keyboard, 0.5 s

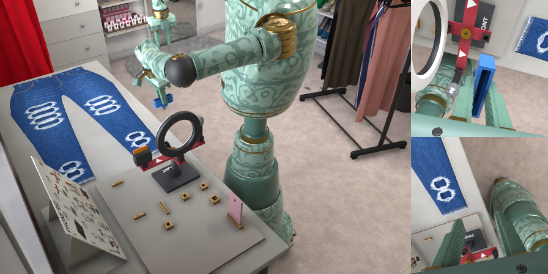R -199 684 1559, 0 100 0, 89 0 46, 41. L -182 765 1224, 14 99 9, -59 1 81, 15. Base. Camera 1144, -1 61 79, 100 2 0

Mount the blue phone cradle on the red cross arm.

L> a5 f111 w4 e1 x14
